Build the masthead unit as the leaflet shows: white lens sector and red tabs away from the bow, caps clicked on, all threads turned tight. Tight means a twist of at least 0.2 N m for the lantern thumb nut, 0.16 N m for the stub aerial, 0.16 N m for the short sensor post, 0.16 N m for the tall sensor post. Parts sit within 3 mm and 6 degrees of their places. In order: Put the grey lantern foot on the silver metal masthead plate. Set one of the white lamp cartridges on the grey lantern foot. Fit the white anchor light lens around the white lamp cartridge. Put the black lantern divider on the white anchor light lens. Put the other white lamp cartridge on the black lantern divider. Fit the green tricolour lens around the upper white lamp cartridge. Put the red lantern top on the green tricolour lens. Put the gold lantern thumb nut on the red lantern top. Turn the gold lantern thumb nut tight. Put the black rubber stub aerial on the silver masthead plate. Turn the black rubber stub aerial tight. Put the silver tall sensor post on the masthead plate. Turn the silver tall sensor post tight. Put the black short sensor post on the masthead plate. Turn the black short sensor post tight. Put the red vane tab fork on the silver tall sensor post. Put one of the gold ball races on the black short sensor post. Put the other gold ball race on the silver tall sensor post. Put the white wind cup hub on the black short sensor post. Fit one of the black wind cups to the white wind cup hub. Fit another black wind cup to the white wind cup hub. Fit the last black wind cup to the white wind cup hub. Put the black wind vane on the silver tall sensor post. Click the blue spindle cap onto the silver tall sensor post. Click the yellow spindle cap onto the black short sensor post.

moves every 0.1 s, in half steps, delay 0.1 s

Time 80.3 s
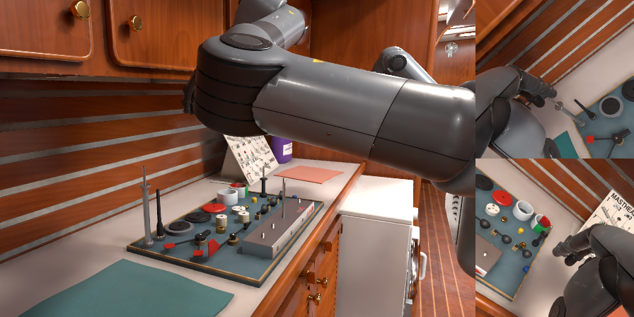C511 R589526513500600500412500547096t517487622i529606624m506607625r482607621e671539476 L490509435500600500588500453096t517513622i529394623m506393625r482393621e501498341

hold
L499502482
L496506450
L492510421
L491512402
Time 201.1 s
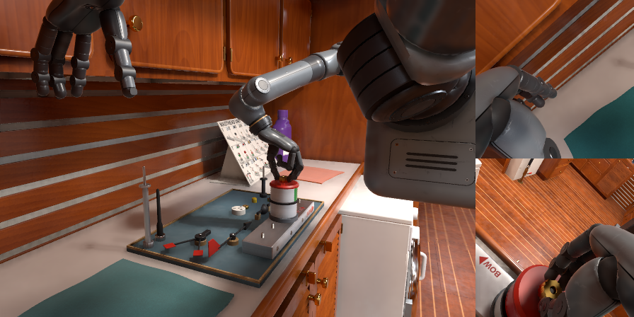C511 R532556472500600501592500460018t517530623i525565624m506564624r487541561e583476507 L455498361500600500586500450096t517513622i529394623m506393625r482393621e538453282

R503500500499618501500t501506499i500497499m500499500r500501497e586490504
R501502499499620501500t501505499
R501502499499620501500t501503500i500498500m500499500r500501499
R501500499499620501500t500501500i500499500m500499500r500500501
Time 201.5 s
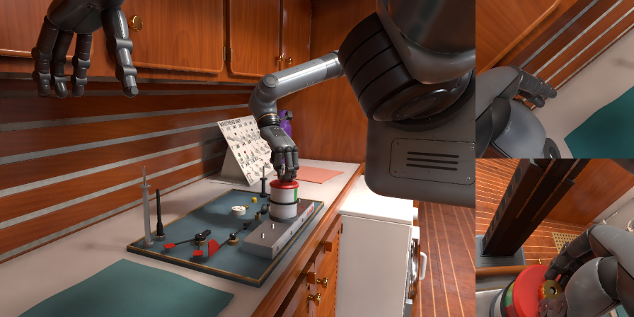C511 R533556472500600501527501404020t517529623i525565624m506565624r487541558e601474508 L455498361500600500586500450096t517513622i529394623m506393625r482393621e538453282

R501500499499604501500t500500499i500501500m500501500r500499501
R501500499500520500500t500499500r500499501
R499500501500432500500t500498500i500502500m500502500e440504515
R494502503500386500500i500502500
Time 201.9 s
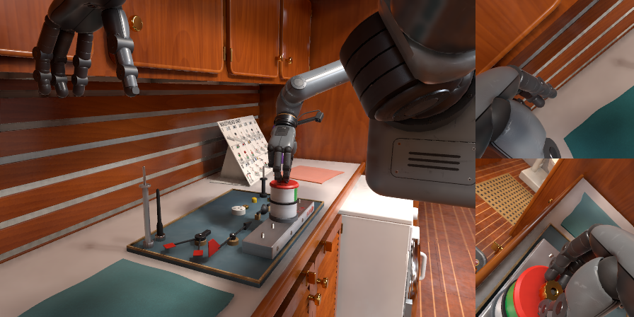C511 R533556471500600500467500406022t517528623i525566624m506567625r487541558e617473505 L456498361499600500586501450096t517513622i529394623m506393625r482393621e538453282

R493502502500378500500e389510514
R496500499501378499500i500501500r500500501
R501498499501376499500t500499500
R501498499501376499500r500500501e409508492
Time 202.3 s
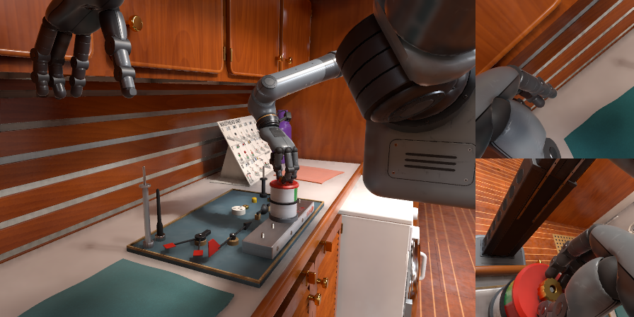C511 R532556472500600500550500413025t517526623i525568625m506568625r487541559e596475508 L455498361500600500586500450096t517513622i529394623m506393625r482393621e538454282

R500498500501378499500r500500503
R497498500503378500500m500501500r500500505
R497500500503378500500t500502500i500498500m500498500r500500507e451502487
R499500499503378500500t501504499m500498499r500500504
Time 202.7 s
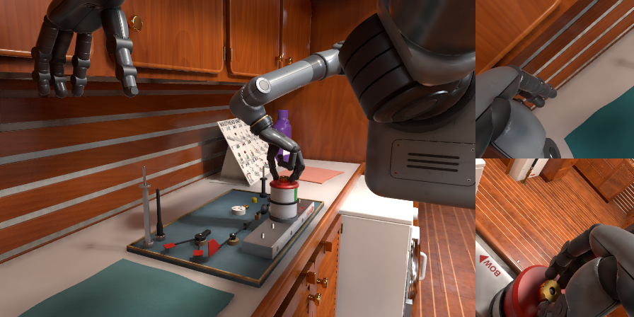C511 R532556471499600499599501485026t517526623i525568625m506568625r487540562e581477507 L455498361499600500586500450096t517513622i529394623m506393625r482393621e538454282

R501498499503392500500t501515496i499493498m500493497r500501500
R500498500501474499500t503525492i499487496m500488495r500500497e494496497
R500500503501566499500t502524492r500500497
R500500503500612500500i499489497r500500497
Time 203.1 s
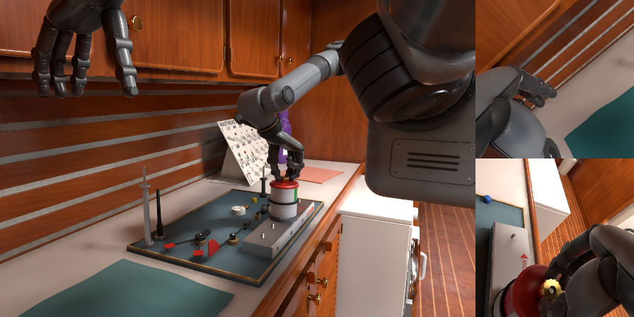C511 R532556471500600499590501544018t517530622i525565624m506564623r487541565e577476505 L456498360500600500586500450096t517513622i529394623m506393625r482393621e538454282

R501500501500620500500t503521493i499490497m500491497r500500497e533498509
R501500501500622500500t502517495i499491498m500492498r500500497
R503500500501620501500t502513496i499493498m500494498r500500497
R503500500500620503500t502510497i500495499m500495499e577492509
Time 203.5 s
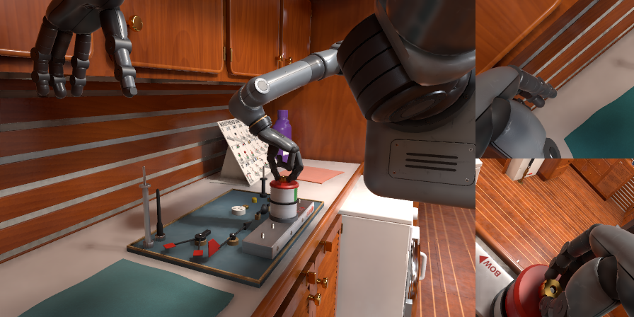C511 R532556471500600500592500461017t517531623i525566624m506564623r487541561e583476507 L455498361500600500586500450096t517513622i529394623m506393625r482393621e538454282

R503500500499620501500t502507498i500496499m500497499r500501497
R504500498499620501500t501505499i500498500m500499500
R503500497499620501500t501503500
R501500499499618501500t500502500i500499500r500499501
